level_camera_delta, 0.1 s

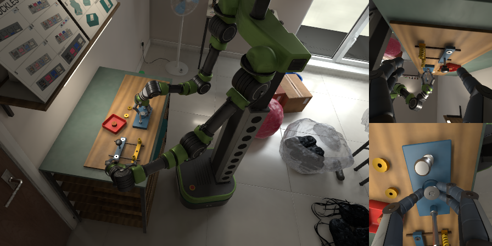R -141 1141 1012, 1 100 0, 99 -1 -14, 23, tips 0 -20 145, 12 20 146, -12 21 147. L -193 1078 614, 10 70 71, -99 0 14, 107, tips 0 63 145, 12 -61 146, -12 -61 147. Base. Camera 2082, 9 76 64, 99 -11 0

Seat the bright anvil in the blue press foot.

R500503500500500500486t500516494i500486495m500485494 L500500500500500500501t500501500i500500500m500500500 B500500500
